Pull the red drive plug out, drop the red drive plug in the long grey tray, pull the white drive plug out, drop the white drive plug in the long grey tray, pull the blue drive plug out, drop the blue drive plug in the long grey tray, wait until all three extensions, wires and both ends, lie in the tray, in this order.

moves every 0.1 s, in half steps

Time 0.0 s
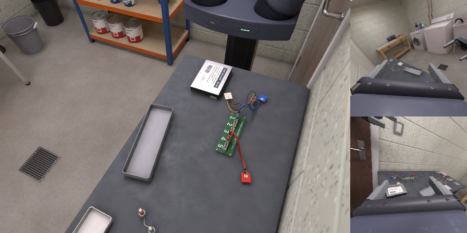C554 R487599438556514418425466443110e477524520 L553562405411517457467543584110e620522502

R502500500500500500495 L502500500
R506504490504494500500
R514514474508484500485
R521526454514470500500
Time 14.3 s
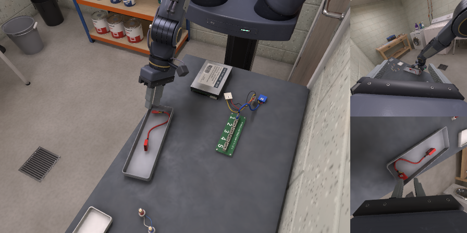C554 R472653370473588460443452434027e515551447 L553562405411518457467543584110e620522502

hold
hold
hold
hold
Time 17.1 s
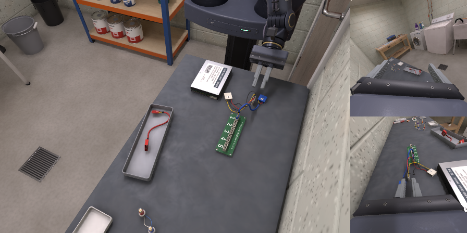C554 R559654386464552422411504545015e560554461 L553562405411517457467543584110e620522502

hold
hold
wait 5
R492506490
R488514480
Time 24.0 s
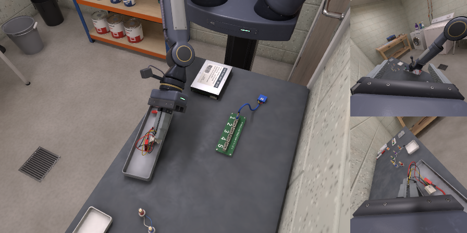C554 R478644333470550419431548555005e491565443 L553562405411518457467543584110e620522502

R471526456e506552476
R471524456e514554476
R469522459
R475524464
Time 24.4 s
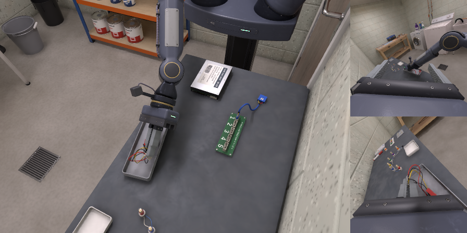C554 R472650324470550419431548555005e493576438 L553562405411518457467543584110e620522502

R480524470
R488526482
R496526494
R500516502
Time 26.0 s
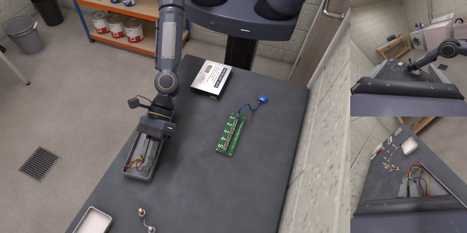C554 R470656320471550419432549555005e494586435 L553562405411518457467543584110e620522502

hold
hold
hold
hold
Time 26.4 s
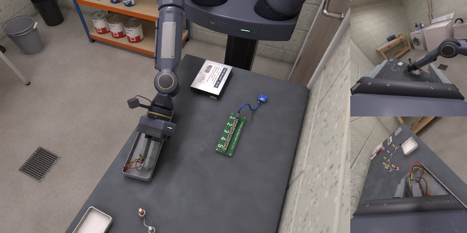C554 R470656320471550419432549555016e494586435 L553562405411518457467543584110e620522502

hold
hold
R504490518
R511480532
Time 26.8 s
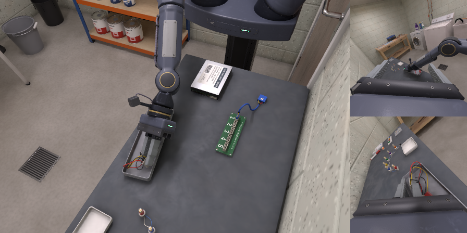C554 R470654322470550419432548555016e494584436 L553562405411518457467543584110e620522502

R515470542
R515468548
R515468544e468450527
R513472536
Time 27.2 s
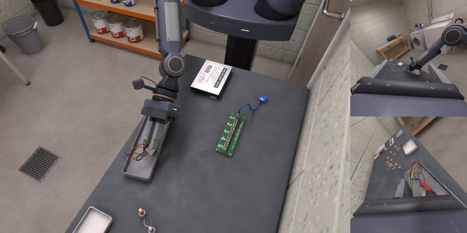C554 R474648331471550419432549555016e489572440 L553562405411517457467543584110e620522502

R506484522
hold
hold
hold
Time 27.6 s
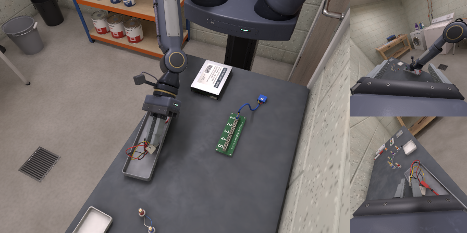C554 R474647333471550419432549555016e487569442 L553562405411518457467543584110e620522502

hold
hold
hold
hold
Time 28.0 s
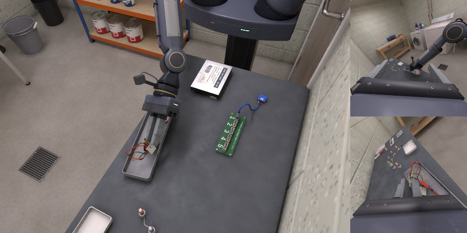C554 R474647333471550419432549555016e487569442 L553562405411518457467543584110e620522502

hold
R494504496504496502500
R492508490510492504500
R490510486512492504500
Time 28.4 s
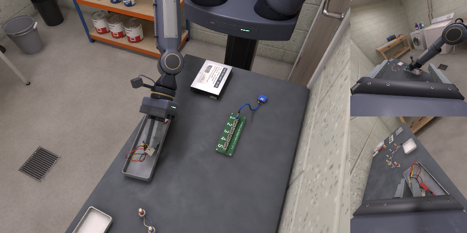C554 R473648331473554420429545554016e489570441 L553562405411518457467543584110e620522502

R494506486510492502500e524512488
R492506486510492504500e502520492
R492508486510490504500e488526494
R496510484510490502500e468536499
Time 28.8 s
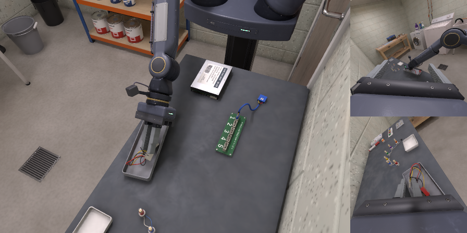C554 R471650327477559423425539553016e491573439 L553562405411518457467543584110e620522502

R494512484508492502500e456546501
R492518484506496502500e468550499
R492518482
R496518480
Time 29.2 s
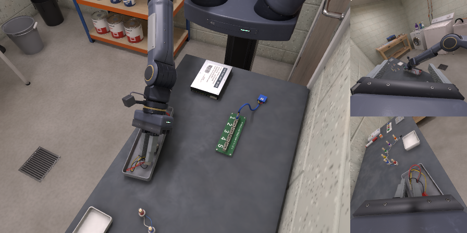C554 R470654323478562424423537552016e485583439 L553562405411518457467543584110e620522502

R496516486
R500508504
R504498520
R508484524
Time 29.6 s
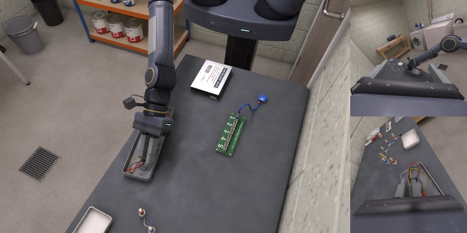C554 R470656324478561424423537552016e485585438 L553562405411518457467543584110e620522502

R506474524
R506456524
R504448524
R506452520
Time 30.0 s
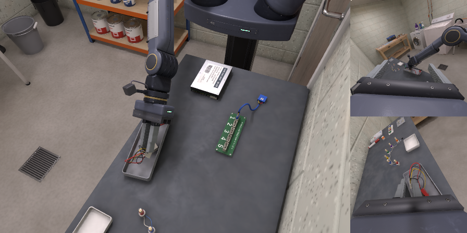C554 R471647328478561424423537552016e486574441 L553562405411517457467543584110e620522502

R504464516
R502482508
R500494504
hold
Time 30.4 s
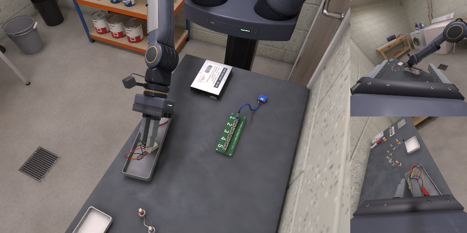C554 R472644330478561424423537552016e486569443 L553562405411518457467543584110e620522502

hold
hold
hold
hold
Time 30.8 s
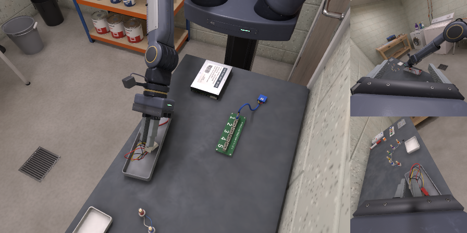C554 R472644330478561424423537552016e486569443 L553562405411518457467543584110e620522502

hold
hold
hold
hold
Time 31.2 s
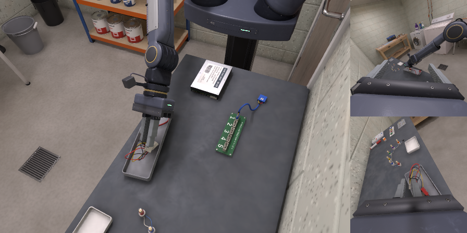C554 R472644330478561424423537552016e486569443 L553562405411518457467543584110e620522502

hold
hold
hold
hold
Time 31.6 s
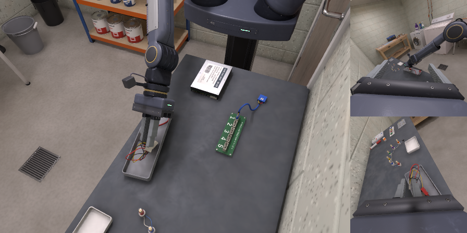C554 R472644330478561424423537552016e486569443 L553562405411518457467543584110e620522502

hold
hold
hold
hold
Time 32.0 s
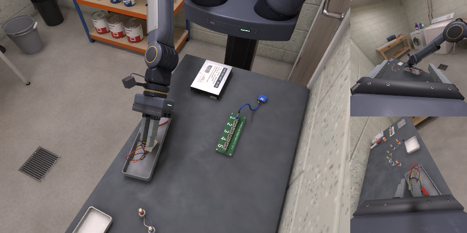C554 R472644330478561424423537552016e486569443 L553562405411518457467543584110e620522502

hold
hold
hold
hold
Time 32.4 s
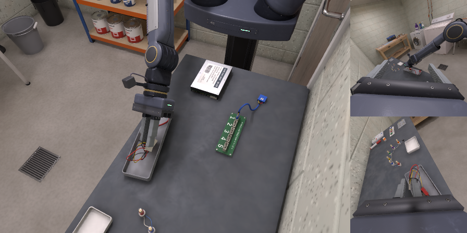C554 R472644330478561424423537552016e486569443 L553562405411518457467543584110e620522502

hold
hold
hold
hold
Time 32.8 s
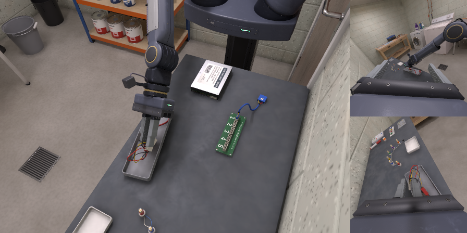C554 R472644330478561424423537552016e486569443 L553562405411518457467543584110e620522502

hold
hold
hold
hold
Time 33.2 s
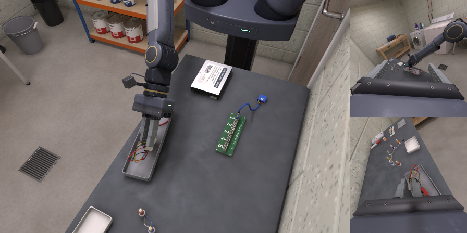C554 R472644330478561424423537552016e486569443 L553562405411518457467543584110e620522502

hold
hold
hold
hold
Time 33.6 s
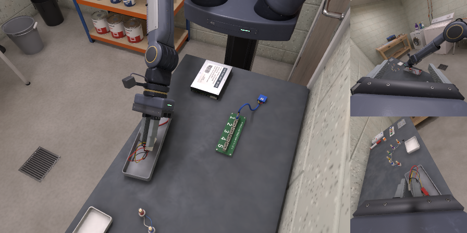C554 R472644330478561424423537552016e486569443 L553562405411518457467543584110e620522502

R498512492502494504500
R494526480504488510500
R488542472506486514500
R488544470506484518503
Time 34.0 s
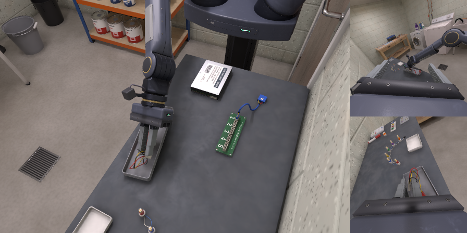C554 R470650325479563425417529547016e482578441 L553562405411518457467543584110e620522502

R490542474506482518503
R492534480508482514500
R494526486508486512500
R498522492506490510500
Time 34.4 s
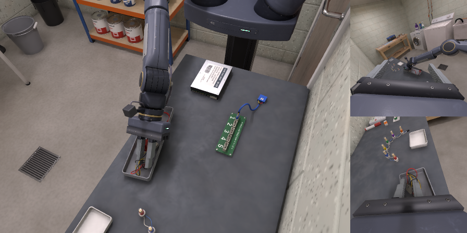C554 R468658321481565427409517538019e482594438 L553562405411518457467543584110e620522502

R500512504508494504500
R502504514514498498500
R504500524522500496500
R510500530528500494500
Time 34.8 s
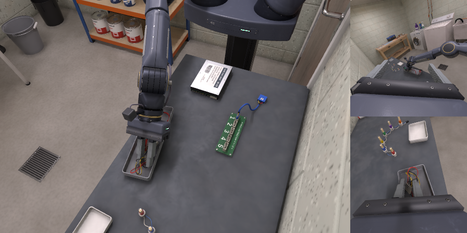C554 R469659323484574435409514539019e483596438 L553562405411518457467543584110e620522502

R511496532532500491500
R511492532530500492500
R511478532518500496500
R509462534
